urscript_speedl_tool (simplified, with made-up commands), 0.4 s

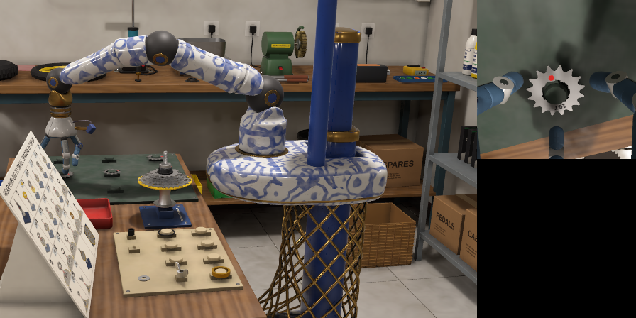R -495 649 2064, 1 100 -1, -59 -1 -81, 76, tips 0 -46 147, 40 23 147, -40 23 146. Base. Camera 689, 1 28 96, 100 -4 0

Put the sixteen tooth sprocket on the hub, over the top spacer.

speedl(in_tool([-0.003, 0.001, 0.001, 0.00, 0.00, 0.00]), a=5)
rq_move(117)
set_thumb([0.000, 0.000, 0.000])
set_index([0.000, 0.000, 0.000])
set_middle([0.000, 0.000, 0.000])
set_base([0.000, 0.000, 0.000])
